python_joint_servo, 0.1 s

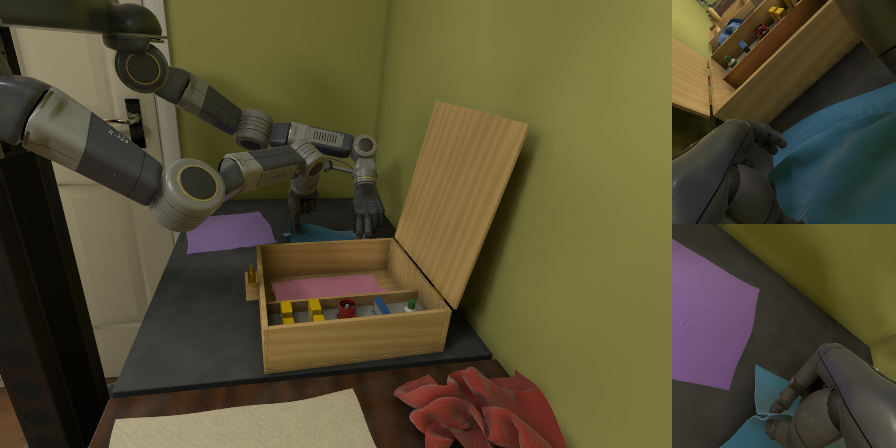R joints -26 58 -52 42 69 -62 -50, 423 260 54, 0 0 -100, -19 98 0, 2, tips 14 25 124, 19 39 121, 6 45 63, -10 43 56, -22 42 51. L joints 35 61 -62 36 89 -79 -89, 591 260 32, 0 0 -100, -19 98 0, 89, tips 15 5 124, 23 -98 125, 6 -98 125, -10 -40 66, -21 -39 59. Torso joints 564. Base. Camera 579 -656 469, -5 91 -40, 100 8 5
right.servo_j([-0.462, 1.021, -0.900, 0.736, 1.212, -1.083, -0.873])
right.gripper.move(0.002)
right.move_thumb(0.014, 0.025, 0.124)
right.move_index(0.019, 0.039, 0.121)
right.move_middle(0.006, 0.045, 0.063)
right.move_ring(-0.010, 0.043, 0.056)
right.move_little(-0.022, 0.042, 0.051)
left.servo_j([0.610, 1.071, -1.086, 0.635, 1.551, -1.370, -1.546])
left.gripper.move(0.089)
left.move_thumb(0.015, 0.005, 0.124)
left.move_index(0.023, -0.098, 0.125)
left.move_middle(0.006, -0.098, 0.125)
left.move_ring(-0.010, -0.040, 0.066)
left.move_little(-0.021, -0.039, 0.059)
torso.move(0.564)
base.move(0.000, 0.000, 0.000)

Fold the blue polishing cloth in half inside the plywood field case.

right.gripper.move(0.000)
right.move_thumb(0.017, 0.040, 0.121)
right.move_index(0.020, 0.032, 0.117)
right.move_little(-0.021, 0.041, 0.051)
left.servo_j([0.606, 1.069, -1.084, 0.625, 1.550, -1.367, -1.555])
left.move_middle(0.006, -0.099, 0.125)
left.move_ring(-0.010, -0.040, 0.065)
left.move_little(-0.022, -0.039, 0.059)
